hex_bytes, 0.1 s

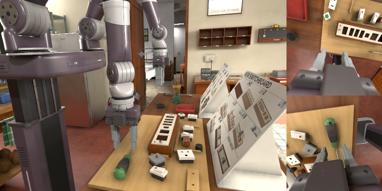R -66 282 515, 0 100 0, -98 0 19, 45. L 76 151 861, 1 100 0, -26 0 -97, 47. Base. Camera 363, -1 24 97, 100 3 0

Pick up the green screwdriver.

8008008008008008008678008008008008008007F1800800800
